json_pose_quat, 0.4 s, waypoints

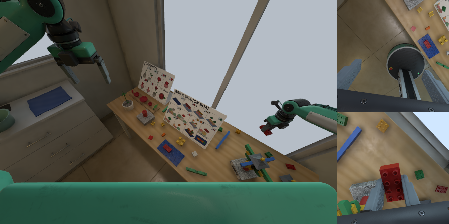R 490 -605 222, 0 0 -100, 16 -99 0, 30. L 491 284 578, 0 0 -100, 0 -100 0, 110. Base. Camera 132 -2 824, 64 0 -77, 0 -100 0
{"right": {"position": [0.490, -0.605, 0.222], "rotation": [0.002, 0.997, 0.080, 0.002], "gripper": 0.030}, "left": {"position": [0.491, 0.284, 0.578], "rotation": [0.000, -1.000, 0.000, 0.001], "gripper": 0.110}, "base": [0.000, 0.000, 0.000]}

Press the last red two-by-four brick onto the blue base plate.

{"right": {"position": [0.483, -0.565, 0.304], "rotation": [0.001, 0.992, 0.129, -0.001], "gripper": 0.000}, "left": {"position": [0.490, 0.285, 0.578], "rotation": [0.000, -1.000, 0.000, 0.000]}, "base": [0.000, 0.000, -0.001]}
